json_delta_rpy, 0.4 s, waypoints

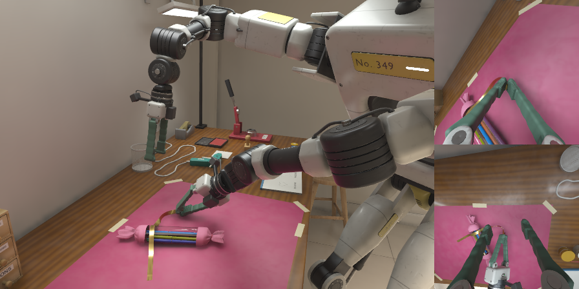R 610 -410 933, 15 0 -99, -63 -77 -10, 70. L 567 -307 774, 47 -59 -66, -76 10 -64, 1. Camera 870 501 1296, -43 -83 -34, -89 46 2

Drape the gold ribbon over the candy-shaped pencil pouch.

{"left": {"position": {"x": 2.2, "y": 4.5, "z": 23.9}, "rotation": {"roll": 0.4, "pitch": 0.9, "yaw": 0.5}, "grip": 0.00}}
